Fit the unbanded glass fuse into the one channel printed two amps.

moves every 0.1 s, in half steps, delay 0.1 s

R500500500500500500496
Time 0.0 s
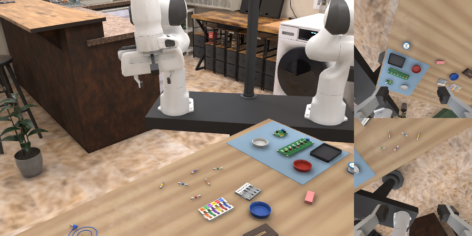C527 R480602505506600496401505486080e472527625 L632607471500600500453500412080e663525583

R507506495498498498500
R521514484498494498487
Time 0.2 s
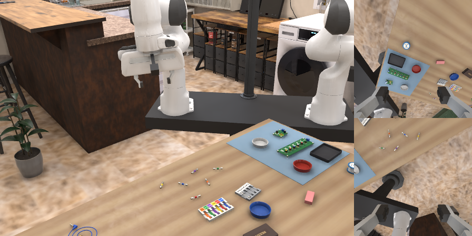C527 R480602505506600495401505485080e472527625 L632607471500600500453500412080e663525583

R540524472495490497500
R554534462493488495483
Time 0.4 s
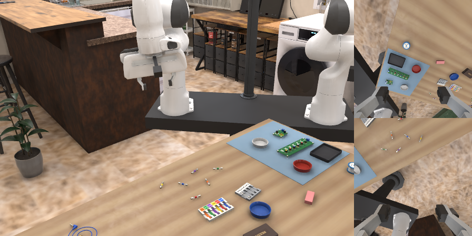C527 R483604503507600495402506482067e474526623 L632607471500600500453500412080e663525583

R548530463491488494500
R541522468491490496500e609504472
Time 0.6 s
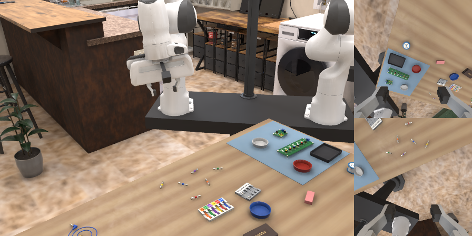C527 R489608499510599493403508477057e482526619 L632607471500600500453500412080e663525583

R532520474491492498500
R526526475493492497500e540510476
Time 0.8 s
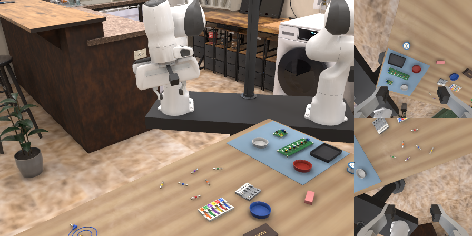C527 R493610496512599490404509473057e495526616 L632607471499600500453500412080e662525583

R530522474493492497489e508508478
R528522477493494497500e486506480
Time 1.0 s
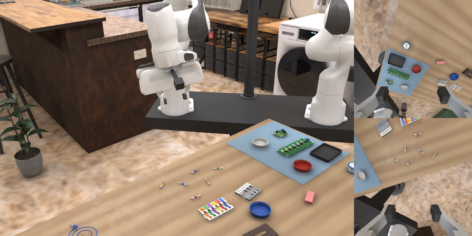C527 R497613493513598488405509470048e500528614 L632607471500600500453500412080e662525583

R527520479493494497500e481504483
R527516481493492497500e481504485
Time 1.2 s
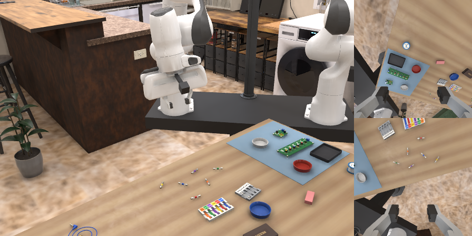C527 R499616490514598487406509468046e499528611 L632607471500600500453500412080e663525583

R527516481493492497500e481504483
R525516479493494497500e481506483
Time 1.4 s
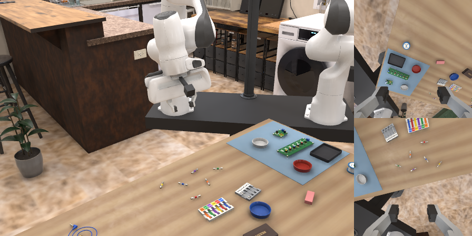C527 R503618488515598486407509464046e497529609 L632607471500600500453500412080e663525583

R528518477493492495490e482508479
R536526473491490496500e480512471
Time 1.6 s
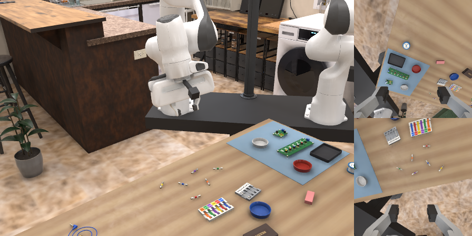C527 R506620486517597484408509462046e495530607 L632607471500600500453500412080e663525583

R541530468491490496500e477516465
R546532465489488496500e477520462
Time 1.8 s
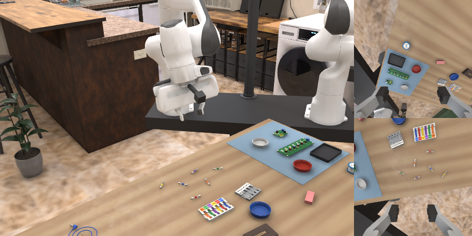C527 R510623483519597482410510458046e494531604 L632607471500600500453500412080e663525583

R555540457487486494500e475528450
R566552449484482493479e474538438
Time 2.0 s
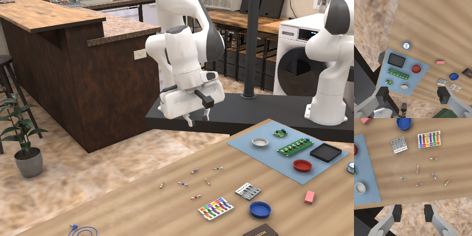C527 R515627479521596479412509453036e491533599 L632607471500600500453500412080e663525583

R569560445482482493500e475548431
R568562447482482493500e479556431
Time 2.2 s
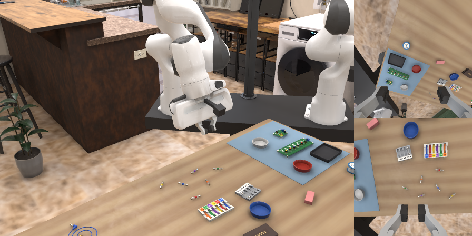C527 R523633473525594476416508447015e488537592 L632607471500600500453500412080e663525583

R566562447483482495500e483562432
R564564448483482495500e488568433
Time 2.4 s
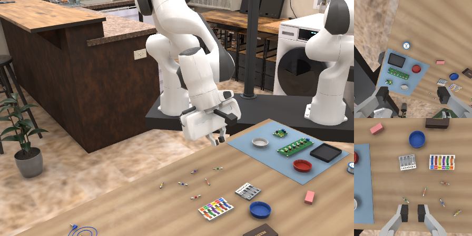C527 R530640467528592472420507441015e486543585 L632607471500600500453500412080e663525583

R555562455483484495500e492566443
R542554464485488497500e493560452
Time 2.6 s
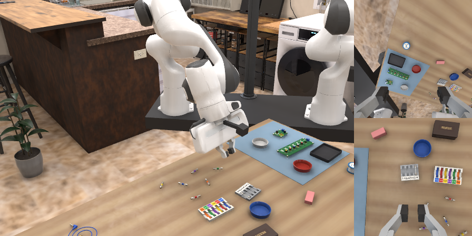C527 R537647462532590469424505435015e485551577 L632607471500600500453500412080e663525583

R532542474487490496500e494548465
R521532482489492498500e494536477
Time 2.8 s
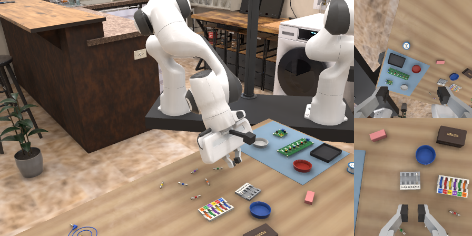C527 R541652458534588466427502432015e485557572 L632607471500600500453500412080e663525583

R512520490e493524485
R505510495
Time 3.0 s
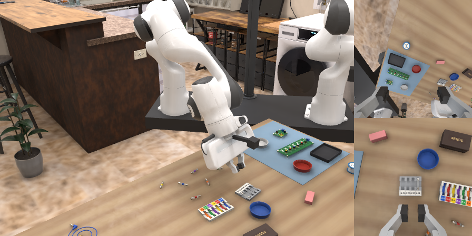C527 R543655457535587464429500430015e484562569 L632607471500600500453500412080e663525583

R502504498498500498500
hold
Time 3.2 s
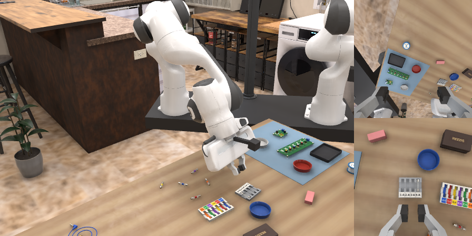C527 R543656456535586464429500430015e484563568 L632607471500600500453500412080e663525583

hold
hold
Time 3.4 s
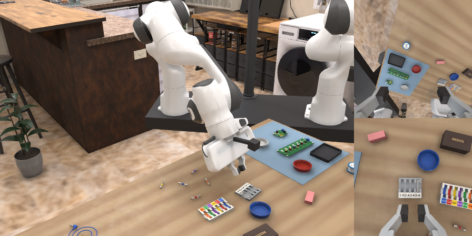C527 R543656456536586463429500430015e484563568 L632607471500600500453500412080e663525583

R506510491e496516491
R510520478e496534480
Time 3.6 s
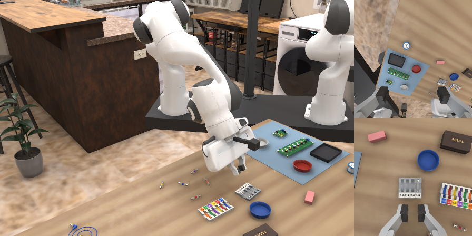C527 R543656456536586463429500430015e484563568 L632607471500600500453500412080e663525583

R515536469e499552474
R516542465e499564472
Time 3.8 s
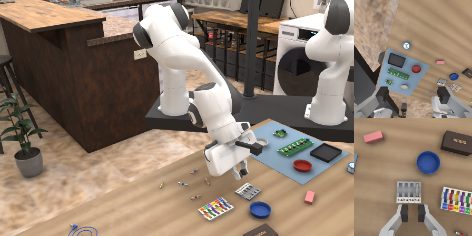C527 R545659453536586464429500430015e483567566 L632607471500600500453500412080e663525583

R515546471500502500500e500562476
R509540480e499552482
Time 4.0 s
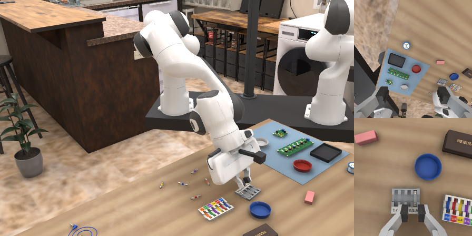C527 R547664449535586464428500430015e483574563 L632607471500600500453500412080e663525583

R506530491e498536488
R501522496e497522492
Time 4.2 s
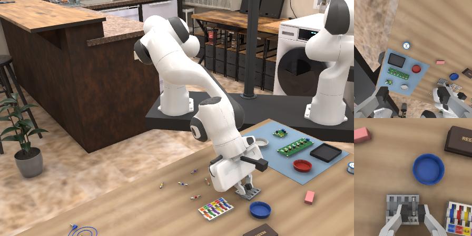C527 R548668448535586464428500431015e483580561 L632607471500600500453500412080e663525583

R500512498
R502506500
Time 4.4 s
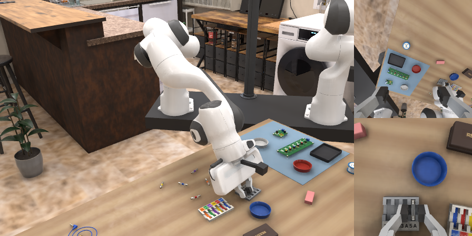C527 R548670447535586463428500431015e483583560 L632607471500600500453500412080e663525583

hold
hold
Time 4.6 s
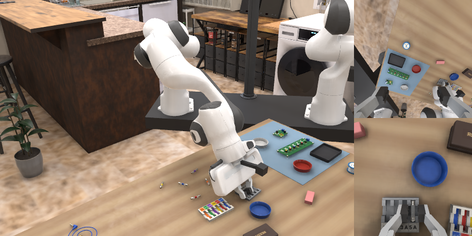C527 R548671447535586463428500431015e483583560 L632607471500600500453500412080e663525583

hold
R500500500500500500491
hold
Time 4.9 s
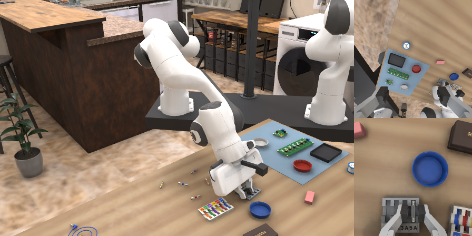C527 R548671447535586463428500431015e483583560 L632607471500600500453500412080e663525583

hold
hold
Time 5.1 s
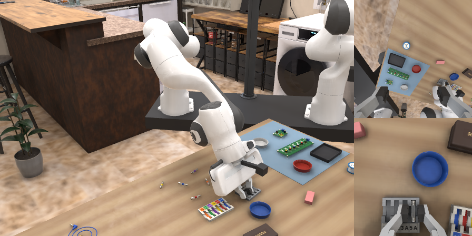C527 R548671447535586463428500431005e483583560 L632607471500600500453500412080e663525583

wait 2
R500498500
R500492500
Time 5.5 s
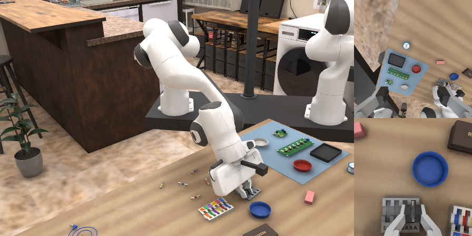C527 R548671447535586463428500431005e483583560 L632607471500600500453500412080e663525583

R500486500
R503484504
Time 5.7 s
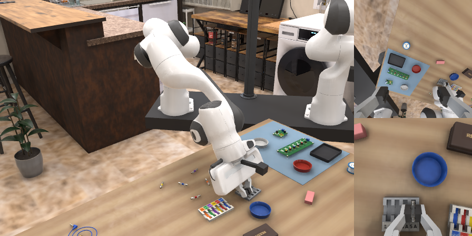C527 R548670447535586463428500431005e483583560 L632607471500600500453500412080e663525583

R508488509
R515492514
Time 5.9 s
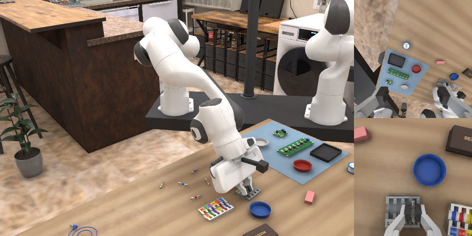C527 R548668448535586463428500431005e483581560 L632607471500600500453500412080e663525583

R519498517
R519504517
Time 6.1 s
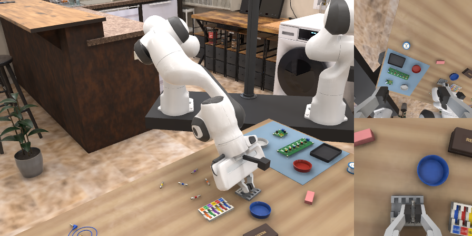C527 R550668449535586463428500431005e483580561 L632607471500600500453500412080e663525583

R515504514
R507502507
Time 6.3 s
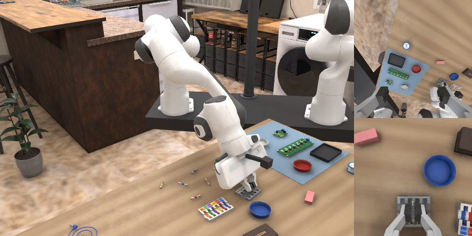C527 R552668451535586463428500431005e484579561 L632607471500600500453500412080e663525583

R502502502
hold
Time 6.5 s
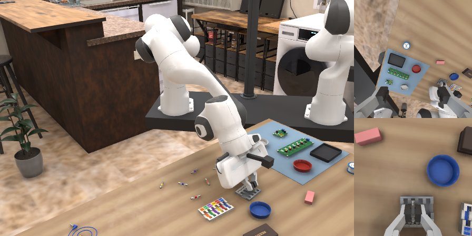C527 R553668452535586463428500431005e485578561 L632607471500600500453500412080e663525583

hold
hold
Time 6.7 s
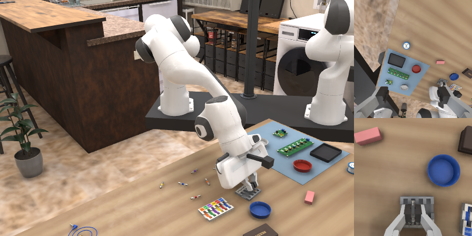C527 R553668452535586463428500431005e485579561 L632607471500600500453500412080e663525583

R500502500
R500506500
R500510500
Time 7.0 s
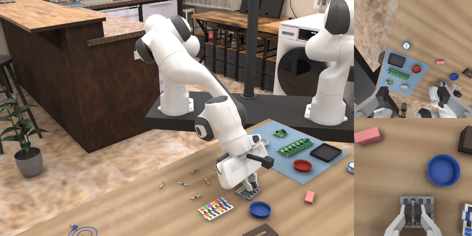C527 R553669452535586463428500431005e485579561 L632607471500600500453500412080e663525583

R500510500
R500506500
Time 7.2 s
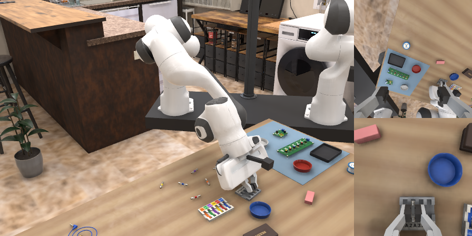C527 R553670452535586463428500431005e485579561 L632607471500600500453500412080e663525583

R500504500
R500504500
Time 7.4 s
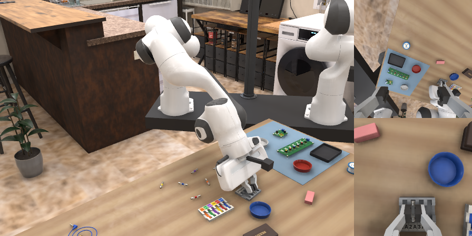C527 R553670452535586463428500431005e485580560 L632607471500600500453500412080e663525583

hold
hold
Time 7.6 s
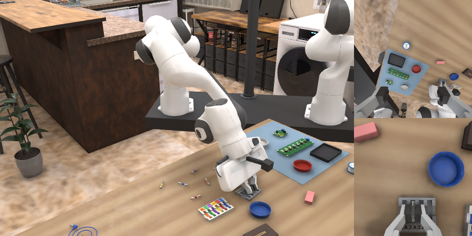C527 R553671452535586463428500431005e485580560 L632607471500600500453500412080e663525583

hold
R500500500500500500510
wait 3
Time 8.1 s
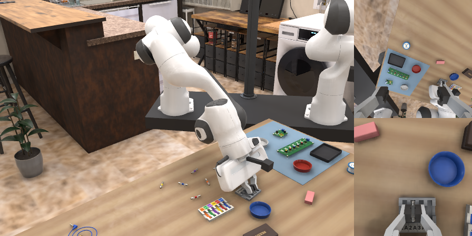C527 R553671452535586463428500431005e485580560 L632607471500600500453500412080e663525583

hold
hold
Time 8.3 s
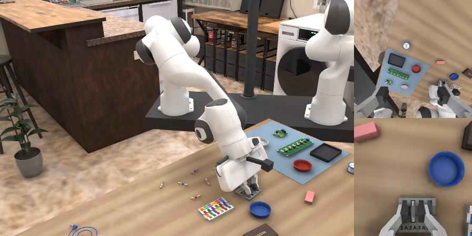C527 R553671452535586463428500431015e485580560 L632607471500600500453500412080e663525583

R500496500500500500491
R500488500
R496474503
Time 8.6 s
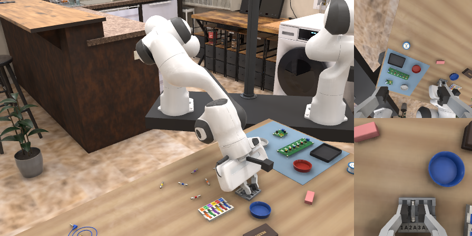C527 R553671452535586463428500431015e485580560 L632607471500600500453500412080e663525583

R493456507
R484440513500500500533
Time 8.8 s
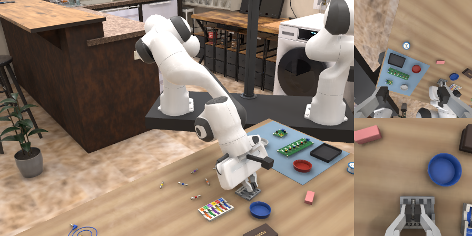C527 R553668452535586463428500431003e484578561 L632607471500600500453500412080e663525583

R480432522
R476434527502500500538
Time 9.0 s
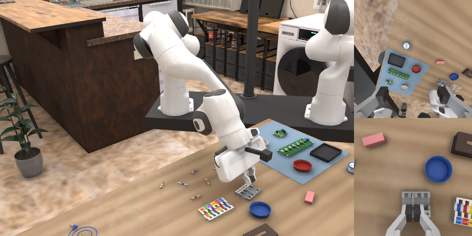C527 R551662454535586463428500431003e482573563 L632607471500600500453500412080e662525583

R478446524
R483464517
